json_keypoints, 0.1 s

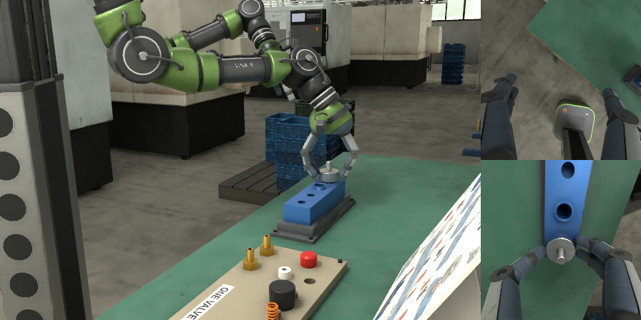R 569 -76 86, -2 0 -100, -94 35 2, 45, tips 0 -31 145, 12 31 147, -12 31 147. L 506 237 219, 37 7 -93, 8 -100 -4, 126, tips 0 75 145, 12 -74 147, -12 -74 147. Base. Camera 376 -1107 397, 0 97 -26, 100 -1 -3
{"right": {"points": [570.7, -76.1, 206.2, 599.2, -87.1, 85.8, 538.5, -64.2, 86.8], "thumb": [0.0, -31.3, 145.0], "index": [11.5, 30.8, 146.7], "middle": [-11.5, 30.6, 146.6]}, "left": {"points": [462.0, 228.5, 330.1, 512.5, 164.1, 215.9, 500.4, 309.6, 222.0], "thumb": [0.0, 75.2, 145.4], "index": [11.5, -74.1, 146.5], "middle": [-11.5, -74.1, 146.5]}, "base": [0.0, 0.0, 0.000]}

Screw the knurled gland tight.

{"right": {"points": [570.0, -75.9, 206.5, 602.3, -72.1, 86.4, 537.4, -79.1, 86.5], "thumb": [0.0, -30.8, 145.0], "index": [11.5, 30.3, 146.7], "middle": [-11.5, 30.4, 146.6]}, "left": {"points": [462.2, 228.4, 330.0, 512.7, 164.3, 215.7, 500.5, 309.7, 222.0]}, "base": [0.0, -0.2, 0.000]}
